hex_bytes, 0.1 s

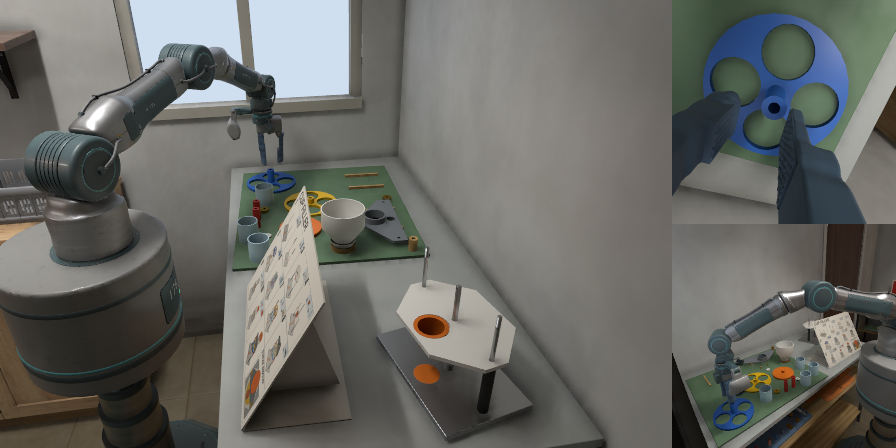R -243 636 1587, 0 100 0, -99 0 -14, 36. Base. Camera 733, -1 49 87, 100 1 0

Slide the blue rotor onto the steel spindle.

81980080080080080099E800800800
